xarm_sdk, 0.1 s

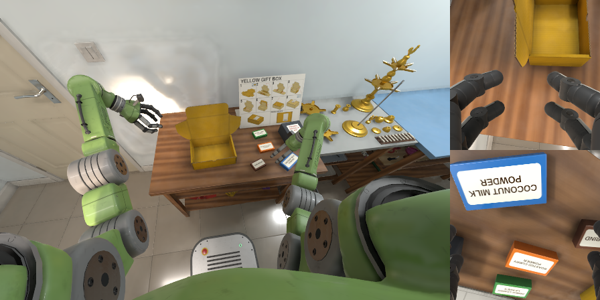R 508 -387 863, 19 11 -98, -49 87 1, 126, tips 18 -77 144, 18 77 145, -18 77 145, -18 -78 145. L 644 229 1027, 13 -58 -80, -99 -8 -11, 44, tips 19 30 146, 18 -30 147, -18 -30 147, -18 30 147. Base. Head -8 55. Camera 106 -10 1522, 57 -8 -82, -14 -99 0
right.set_servo_cartesian([507.8, -387.2, 863.3, 179.7, 12.5, -150.7])
right.set_gripper_position(850)
right.move_thumb(18.1, -77.4, 144.5)
right.move_index(18.4, 77.3, 144.5)
right.move_middle(-18.4, 77.2, 144.8)
right.move_ring(-18.4, -77.6, 144.7)
left.set_servo_cartesian([643.6, 229.4, 1027.0, -172.4, -35.8, -89.8])
left.set_gripper_position(297)
left.move_thumb(18.6, 29.7, 146.3)
left.move_index(18.4, -30.4, 146.7)
left.move_middle(-18.4, -30.2, 146.5)
left.move_ring(-18.4, 30.2, 146.9)
base.move(0.0, 0.0, 0.0)
head.move(-8.1, 54.9)

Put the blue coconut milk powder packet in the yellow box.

right.set_servo_cartesian([480.7, -434.9, 855.6, 180.1, 12.2, -146.6])
right.move_thumb(18.1, -77.7, 144.3)
right.move_index(18.4, 78.1, 144.0)
right.move_middle(-18.4, 78.0, 144.4)
right.move_ring(-18.4, -78.4, 144.3)
left.set_servo_cartesian([643.6, 229.3, 1027.1, -172.2, -35.8, -89.9])
left.move_thumb(18.6, 30.5, 146.0)
left.move_index(18.4, -30.1, 146.7)
left.move_middle(-18.4, -30.6, 146.9)
left.move_ring(-18.4, 30.1, 146.9)
